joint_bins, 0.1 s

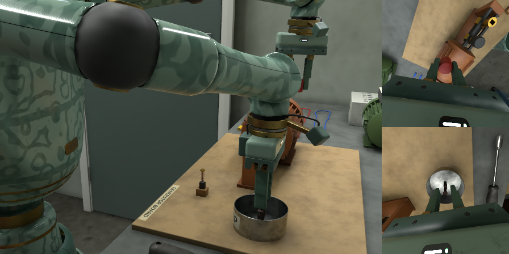R joints 92 20 -99 75 -121 91 -136, 557 -103 74, 0 0 -100, -26 -97 0, 26. L joints 114 17 -119 49 148 -99 150, 644 209 223, -1 0 -100, -100 -7 1, 29. Torso joints 294. Base. Camera 507 -705 383, -13 95 -29, 99 14 1

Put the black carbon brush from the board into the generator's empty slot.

130 130 133 132 125 136 126 59 129 128 128 129 128 128 128 0 127 128 128 128
